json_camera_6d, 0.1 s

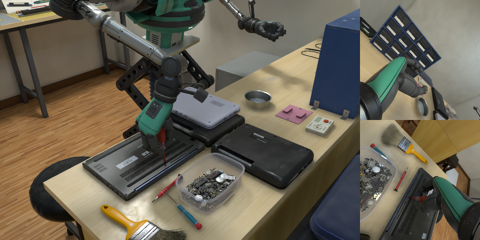R -48 69 861, 14 68 72, -71 58 -41, 10, tips 16 32 124, 25 58 125, 6 56 124, -10 44 56, -22 42 50. L 373 -357 1317, -19 52 -83, -98 -5 20, 42, tips 15 -18 124, 23 -75 126, 6 -75 125, -10 -40 66, -21 -39 60. Base. Camera 584, -2 -86 -51
{"right": {"position": [-0.048, 0.069, 0.861], "rotation": [0.691, 0.451, -0.564, -0.708, 0.578, -0.406], "gripper": 0.010, "thumb": [0.016, 0.032, 0.124], "index": [0.025, 0.058, 0.125], "middle": [0.006, 0.056, 0.124], "ring": [-0.010, 0.044, 0.056], "little": [-0.022, 0.042, 0.050]}, "left": {"position": [0.373, -0.357, 1.317], "rotation": [-0.058, -0.850, -0.523, -0.979, -0.054, 0.195], "gripper": 0.042, "thumb": [0.015, -0.018, 0.124], "index": [0.023, -0.075, 0.126], "middle": [0.006, -0.075, 0.125], "ring": [-0.010, -0.040, 0.066], "little": [-0.021, -0.039, 0.060]}, "base": [0.000, 0.000, 0.000]}

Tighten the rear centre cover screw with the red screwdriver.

{"right": {"position": [-0.048, 0.072, 0.863], "rotation": [0.563, 0.514, -0.647, -0.806, 0.513, -0.294], "gripper": 0.001, "thumb": [0.018, 0.048, 0.119], "index": [0.022, 0.048, 0.121], "middle": [0.006, 0.051, 0.122], "ring": [-0.010, 0.044, 0.056], "little": [-0.021, 0.042, 0.050]}, "left": {"position": [0.374, -0.357, 1.317], "rotation": [-0.058, -0.850, -0.524, -0.979, -0.054, 0.195], "gripper": 0.042, "thumb": [0.015, -0.018, 0.125], "index": [0.023, -0.075, 0.126], "middle": [0.006, -0.075, 0.125], "ring": [-0.010, -0.041, 0.066], "little": [-0.021, -0.039, 0.060]}, "base": [0.000, 0.000, 0.000]}
